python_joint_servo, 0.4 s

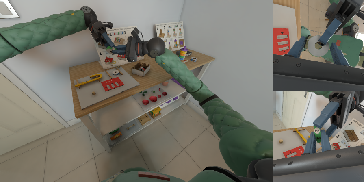R joints 56 32 -41 130 -114 49 -25, 645 65 236, 34 93 -14, 77 -19 61, 13. L joints 100 44 -85 100 -29 87 -6, 663 83 237, -58 -56 -59, -64 -13 76, 66. Torso joints 448. Base. Camera 144 -6 411, 72 -6 -69, -8 -100 0
right.servo_j([0.978, 0.561, -0.714, 2.261, -1.984, 0.847, -0.442])
right.gripper.move(0.013)
left.servo_j([1.741, 0.767, -1.481, 1.749, -0.498, 1.521, -0.097])
left.gripper.move(0.066)
torso.move(0.448)
base.move(0.000, 0.000, 0.000)

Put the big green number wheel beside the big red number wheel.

right.servo_j([0.976, 0.562, -0.714, 2.263, -1.984, 0.847, -0.441])
right.gripper.move(0.000)
left.servo_j([1.750, 0.767, -1.477, 1.714, -0.498, 1.552, -0.096])
